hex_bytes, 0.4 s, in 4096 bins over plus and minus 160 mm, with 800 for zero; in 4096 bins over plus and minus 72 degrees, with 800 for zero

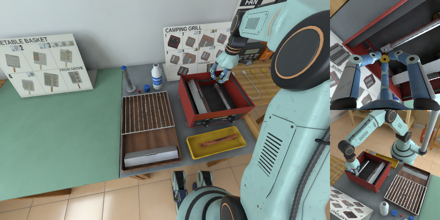R 286 445 486, 1 100 0, -77 0 -64, 19, tips 0 -18 146, 15 8 145, -14 8 145. Base. Head 0 57. Camera 576, 0 84 54, 100 0 0

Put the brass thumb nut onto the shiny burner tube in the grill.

80C7FB9167F97FA7F5F8D800800800800800800800800800800800800800800
